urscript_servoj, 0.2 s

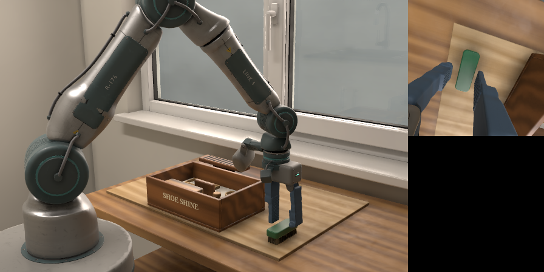R joints 28 31 111 0 37 -28, 479 -236 57, 0 0 -100, 1 100 0, 48. Torso joints 66. Base. Camera -485 -916 578, 70 67 -26, 68 -73 -2
servoj([0.4847, 0.5457, 1.9395, 0.0008, 0.6494, -0.4800])
rq_move(119)
set_torso([0.066])
set_base([0.000, 0.000, 0.0000])

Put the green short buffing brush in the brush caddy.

servoj([0.4840, 0.5798, 1.9445, 0.0013, 0.6111, -0.4797])
set_base([0.000, 0.000, -0.0001])
